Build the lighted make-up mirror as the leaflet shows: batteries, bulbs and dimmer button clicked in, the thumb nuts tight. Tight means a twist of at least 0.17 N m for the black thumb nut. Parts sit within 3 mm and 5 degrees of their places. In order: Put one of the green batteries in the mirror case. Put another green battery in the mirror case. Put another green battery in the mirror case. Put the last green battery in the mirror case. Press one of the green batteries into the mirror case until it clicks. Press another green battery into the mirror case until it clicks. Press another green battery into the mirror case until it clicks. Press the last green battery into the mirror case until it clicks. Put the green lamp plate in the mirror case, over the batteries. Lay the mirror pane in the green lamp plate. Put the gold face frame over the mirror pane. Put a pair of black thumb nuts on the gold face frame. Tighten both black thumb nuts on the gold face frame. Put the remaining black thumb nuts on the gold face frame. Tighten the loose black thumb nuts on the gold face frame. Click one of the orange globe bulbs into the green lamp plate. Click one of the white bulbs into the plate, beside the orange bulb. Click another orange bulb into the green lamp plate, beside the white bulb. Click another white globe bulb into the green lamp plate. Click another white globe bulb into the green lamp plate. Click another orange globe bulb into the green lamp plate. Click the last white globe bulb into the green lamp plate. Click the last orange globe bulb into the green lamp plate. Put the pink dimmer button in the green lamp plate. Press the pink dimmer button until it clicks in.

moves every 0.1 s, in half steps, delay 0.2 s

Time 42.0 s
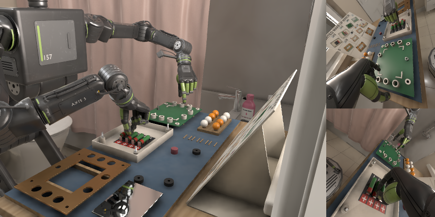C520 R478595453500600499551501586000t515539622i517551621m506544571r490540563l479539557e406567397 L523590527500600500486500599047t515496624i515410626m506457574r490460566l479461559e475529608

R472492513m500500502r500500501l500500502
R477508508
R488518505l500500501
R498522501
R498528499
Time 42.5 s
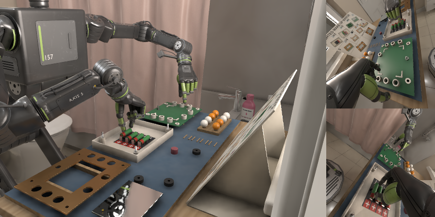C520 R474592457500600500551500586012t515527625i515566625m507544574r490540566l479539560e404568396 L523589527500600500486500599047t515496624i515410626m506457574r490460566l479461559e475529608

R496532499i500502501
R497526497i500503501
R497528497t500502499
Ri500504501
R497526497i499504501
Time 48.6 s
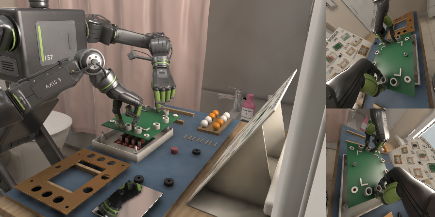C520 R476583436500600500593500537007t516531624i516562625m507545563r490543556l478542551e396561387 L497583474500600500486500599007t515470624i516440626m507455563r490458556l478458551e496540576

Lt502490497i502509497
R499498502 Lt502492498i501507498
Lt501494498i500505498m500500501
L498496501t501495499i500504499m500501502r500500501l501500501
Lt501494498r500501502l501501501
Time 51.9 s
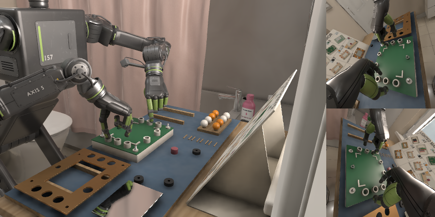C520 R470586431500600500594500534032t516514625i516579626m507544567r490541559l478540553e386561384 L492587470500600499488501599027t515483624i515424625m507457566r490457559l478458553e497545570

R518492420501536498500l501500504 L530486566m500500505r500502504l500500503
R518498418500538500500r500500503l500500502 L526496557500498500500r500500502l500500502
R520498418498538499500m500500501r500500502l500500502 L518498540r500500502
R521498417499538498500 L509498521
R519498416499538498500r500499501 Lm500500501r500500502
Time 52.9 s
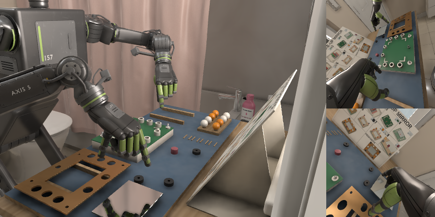C520 R481583388501600500595499467072t515488623i515605624m506544574r490540565l478539560e385557382 L500581485500600500486500599033t515486624i516421625m507457574r490460566l479460559e492538586

R515536438498530499500
R508544463498518499500
R502540486e497508503
R499522498
L498498501
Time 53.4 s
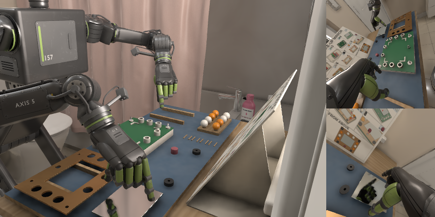C520 R485591372501600499584498446072t515488623i515605624m506544574r490540566l478539560e388558383 L500581485500600500486500599033t515486624i516421625m507457574r490460566l479460559e492538586

hold
R498498501
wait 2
Rm500500501
Ri502501500m500501512
Ri505501500m499513534
Ri507500500m499544547
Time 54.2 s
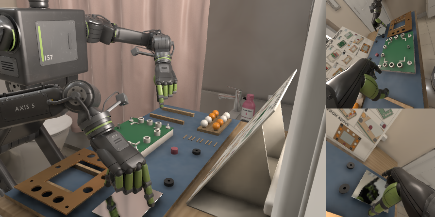C520 R485593372502600498584498446072t515488623i516605624m506544575r490540566l478539560e388558383 L499581485500600500486500599033t515486624i516421625m507457574r490460566l479460559e492538586

Ri506500500m501557536
Rm501541515
Rm501525501
hold
hold
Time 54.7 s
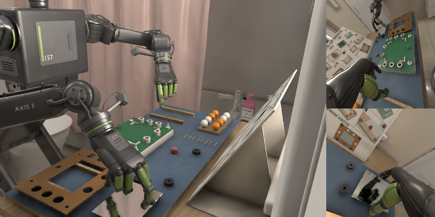C520 R485593372502600498584498446096t515488623i523602626m506598626r490540566l478539560e388558383 L499581485500600500486500599033t515486624i516421625m507457574r490460566l479460559e492538586

hold
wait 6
R502510501
R504522501
R501526502
R498524501
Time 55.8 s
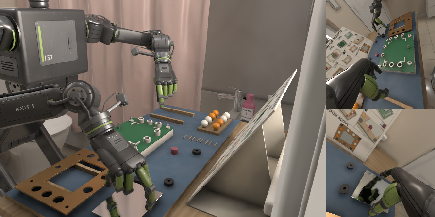C520 R486593372502600498584498446096t515488623i523602626m506606625r490540566l478539560e388559383 L499581485500600500486500599033t515486624i516421625m507457574r490460566l479460559e492538586

R498512499501500498500
R498504501i500505498
hold
hold
hold
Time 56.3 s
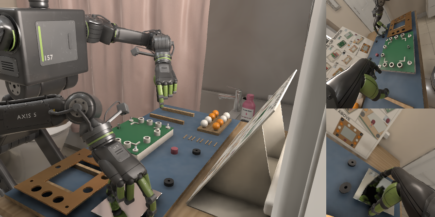C520 R486599372502600499584497446096t515488623i523602625m506606625r490540566l478539560e387561384 L499581485500600500486500599033t515486624i516421625m507457574r490460566l479460559e492538586

Rt500508501i501497500m500494500
hold
Rt500504501i500502499m500494500
Rt500507502i500502500m500499501
Rt500511503i500499500m500498501r500500498l501500498
Rt500514503i500497501m500496501r500500497
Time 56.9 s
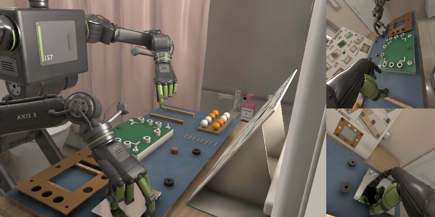C520 R486599372502600499584497446096t515490623i524601626m506601625r490540566l478539560e387561384 L499581485500600500486500599033t515486624i516421625m507457574r490460566l479460559e492538586

Rt500511502i500495501m500494500l501500497
R500498500i499494502r500500497
Rr500500497l501500497
Rr500500497
R498496501r500500497l500500498
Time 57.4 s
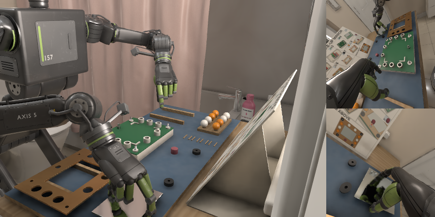C520 R486599372502600499584498446094t515493624i523602625m506601625r490540562l479539557e388561384 L499581485500600500486500599033t515486624i516421625m507457574r490460566l479460559e492538586

R498494501r500500497l500500498
R498488499
R500480500r500501498l500501498
R499470502
R499458504
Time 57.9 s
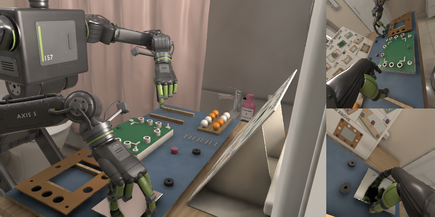C520 R486597372502600499584497446093t515493624i523602626m506601625r490540558l479539553e388561384 L499581485500600500486500599033t515486624i516421625m507457574r490460566l479460559e492538586

R497448518r499501499l500501499
R496446545
R495456569
R495476586i500494502r500501499l500501499
R493494593
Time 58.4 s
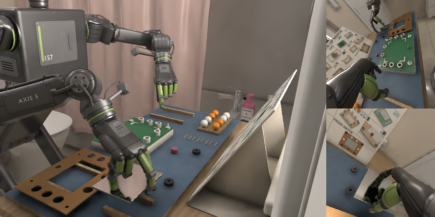C520 R486585381503600499584497446093t515493624i523602626m506601625r490542557l478541551e390558384 L499581485500600500486500599033t515486624i516421625m507457574r490460566l479460559e492538586

R493498593502502501500
R493498593
R493498593e535512522
R493498593e537512523
R495496594e542514528 Le502494499
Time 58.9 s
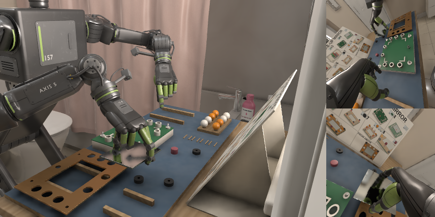C520 R484585403502600499583498445093t515493624i524601626m506601625r490542556l478542551e394562387 L499581485500600500486500599033t515486624i516421625m507457574r490460566l479460559e492538586

R494496596
R493496593
R493498593
R493498593
R493498593
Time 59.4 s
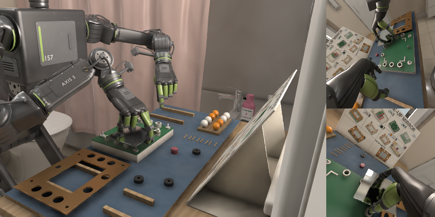C520 R483585429502600499583498445093t515493624i524601626m506601625r490542556l478542551e405566396 L500581486500600500486500599033t515486624i516421625m507457574r490460566l479460559e492537586

R493498592
R493506571
R495520540e512508524
R496522515e498506506
R497510503
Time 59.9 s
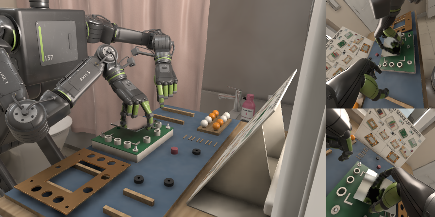C520 R482587452502600499584498445093t515492624i524601626m506601625r490542556l478542551e417571410 L500581486500600499486501599033t515486624i516421625m507457574r490460566l479460559e492537586

hold
hold
R496506499
R496514499500502500500
R496516499
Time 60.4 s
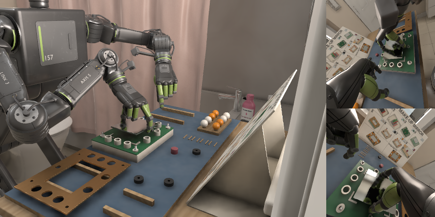C520 R482589453502600499584498445093t515492624i524601626m506601625r490542556l478542551e417571410 L500581486500600500486500599033t515486624i516421625m507457574r490460566l479460559e492537586

R498512499
R499508498
hold
R496498499
hold
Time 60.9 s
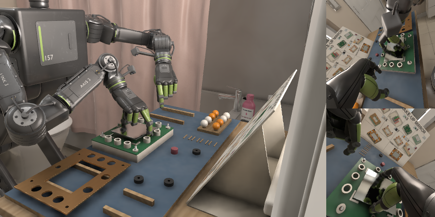C520 R482593452502600499583498444093t515492624i524601626m506601625r490542556l478542551e415573410 L500581486500600499486501599033t515486624i516421625m507457574r490460566l479460559e492537586

hold
hold
Rt501505501i499498500m500498500
Rt500499500i500501500m500499500
Rt500498500i500502500m500502500
Rt500498500m500504500
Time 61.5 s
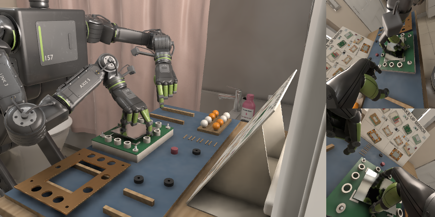C520 R481593452502600499583498444094t515492624i523601626m506601625r490542556l478542551e415573410 L500581486500600499486501599033t515486624i516421625m507457574r490460566l479460559e492537586

hold
Ri500499500
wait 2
Rt499499499
hold
Rt499499500i500501500
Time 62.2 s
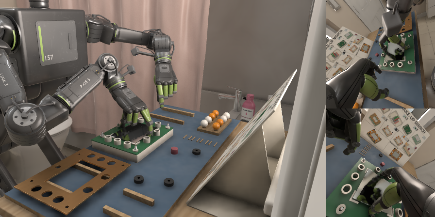C520 R481593452502600499583498444096t516490624i523601626m506604625r490542556l478542551e415573410 L500581486500600499486501599033t515486624i516421625m507457574r490460566l479460559e492537586

hold
hold
hold
Rt499499499
hold
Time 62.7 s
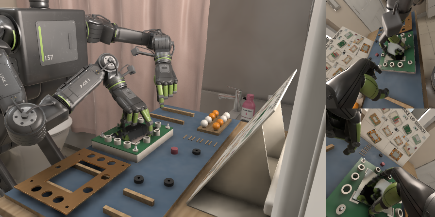C520 R481593452502600499583498444096t516490624i523602626m506604625r490542556l478542551e415573410 L500581486500600499486501599033t515486624i516421625m507457574r490460566l479460559e492537586

hold
Rt499498499
Rt499499499
Rt499500500
Rt499501500
Rt499502501
Rt499503501
Rt500500501
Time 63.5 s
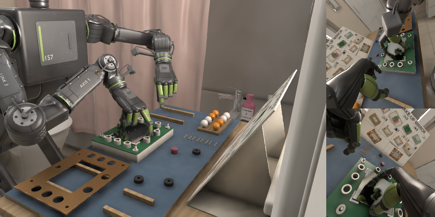C520 R481593452502600499583498444096t515490623i523602626m506604625r490542556l478542551e415573410 L500581486500600499486501599033t515486624i516421625m507457574r490460566l479460559e492537586

Rt500498500r500499502l500499501
Ri500501500r500498503
Rt500498499r500498503l501497503
Rt500498499i500501500r500499502
Rt500497499r500500502l501500502
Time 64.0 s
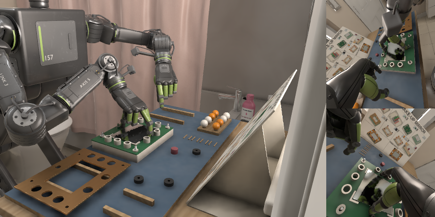C520 R481593452502600499583498444096t515490624i523603625m506604625r490541558l478541552e415573410 L500581486500600499486501599033t515486624i516421625m507457574r490460566l479460559e492537586

Rl500500501
Rr500500501l500501501
Rr500500501l500500501
hold
hold
Rt499498499
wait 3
Rt499499499
Rt499500499
Rt499501500
Rt499503501
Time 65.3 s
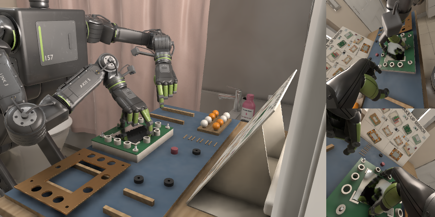C520 R481593452502600499583498444096t516489623i524603625m506604625r490540561l478539555e415573410 L500581486500600499486501599033t515486624i516421625m507457574r490460566l479460559e492537586

Rt499504501
Rt500501501
Rt500498500i500501500r500500502l501500502
Rt500497500
Rr500500502
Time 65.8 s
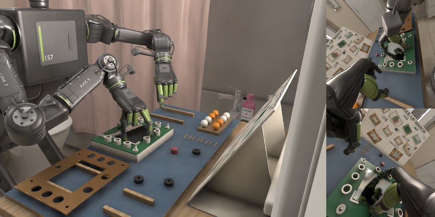C520 R481593452502600499583498444096t515492624i524603625m506604625r490540561l478539555e415573410 L500581486500600499486501599033t515486624i516421625m507457574r490460566l479460559e492537586

Rr500500502l500500502
Rr500500502
Rt500498499l500500502
hold
hold
Rt500498499
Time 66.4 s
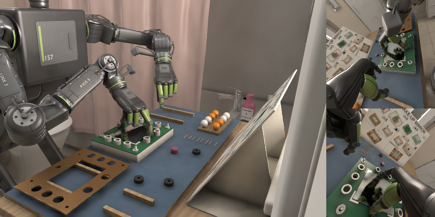C520 R481593452502600499583498444096t515490624i523603625m506604625r490540565l479539559e415573410 L500581486500600499486501599033t515486624i516421625m507457574r490460566l479460559e492537586

hold
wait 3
R498478499t499499499
R495458495t499500499
R483450472t499501500
R469456448501498498500t500500501
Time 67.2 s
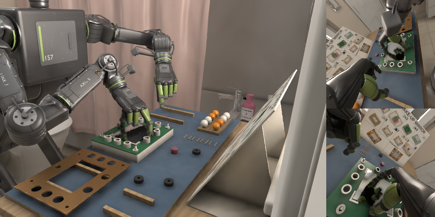C520 R481591452502600499583498444096t516489623i523603625m506604625r490540565l479539559e416572410 L500581486500600500486500599033t515486624i516421625m507457574r490460566l479460559e492537586

R455472423502500499500i500502499r500500501e445488437
R447490413504500499500e422490431
R446498408
R446500408503498497500 L495498496500498500500
R446498408 L485500477500490500500
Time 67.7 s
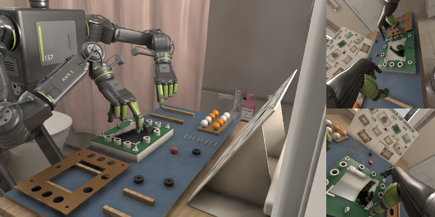C520 R473582437503600501583498445096t515489623i523601626m506604625r490540566l479539559e406569398 L500581485500600499486501599033t515486624i516421625m507457574r490460566l479460559e492537586

R446498408502500499500 L473500453499482502500
R445498406504500499500 L461500431499474504500
R445498406e380448461 L451502414499466504500
R446498408502500499500 L446502408499462504500
R448498409503500497500 L448500409497462503500
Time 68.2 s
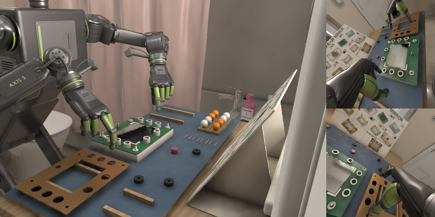C520 R457583410505600505584498445096t515489623i523600626m506604625r490540566l479539559e369560382 L493581474498600499471500596033t515486624i516421625m507457574r490460566l479460559e498542571

R446498408503500497500 L448502409497462503500
R446498410502500499500 L446502408497462503500e497524367
R448498411502498499500 L446502410495462503500e486518370
R449502413503498497500 L448500411495464503500e473516372
R455518423503500497500 L448502411495464503500e462514375
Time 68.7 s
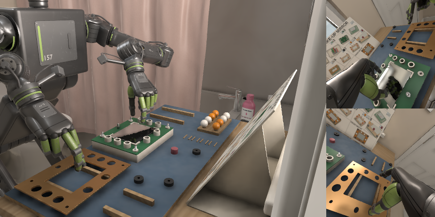C520 R444583387506600507584499445096t515489623i523600626m506604625r490540566l479539559e346543379 L480582451495600496442500582033t515486624i516421625m507457574r490460566l479460559e500549543

R463536438 L450506411495464503500e452514381
R478542465 L455524423495468503500e448518403
R493538488500500500500 L463540438496474501500
R499522502 L478546465496484499500
L492540490
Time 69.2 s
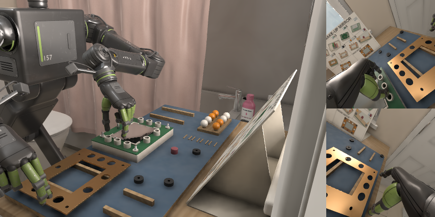C520 R434590368508599509584498446096t515489623i523600626m506604625r490540566l479539559e335524381 L466585427494599491419500558033t515486624i516421625m507457574r490460566l479460559e489553511

L497524503
L499506504
R499498502 L499498502
hold
hold
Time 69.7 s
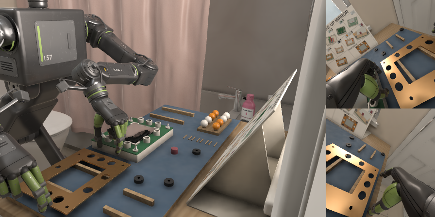C520 R434593368508599510584499446096t515489623i523600626m506604625r490540566l479539559e335526381 L463594422495599489415502552033t515486624i516421625m507457574r490460566l479460559e484557507

hold
R501496504
R503496505 L501498504
hold
hold
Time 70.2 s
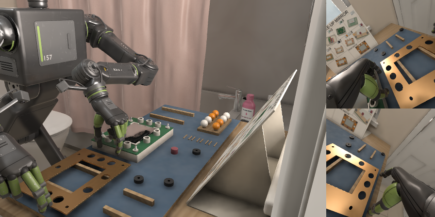C520 R434593368508599510584499446096t515489623i523600626m506604625r490540566l479539559e335526381 L463593422495599489415502552033t515486624i516421625m507457574r490460566l479460559e484557507

hold
R500512500 L498510501
R501526496 L499522502
R501528498 L499524502
R502518501 L499518502
R504508509 L495508495
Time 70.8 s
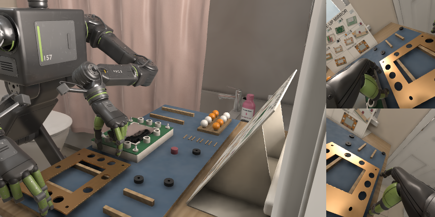C520 R434596368508599510584499446096t515489623i523600626m506604625r490540566l479539559e336529380 L463596422495599489415501552033t515486624i516421625m507457574r490460566l479460559e483559507

R508500517 L491502489e492494483
R511498520 L488500484e493488479
R511496520 L490496485e494484478
R507494519i503505498 L489494487498500501500e498482483
R506490516t505500500i503506498 L490488491e501482488
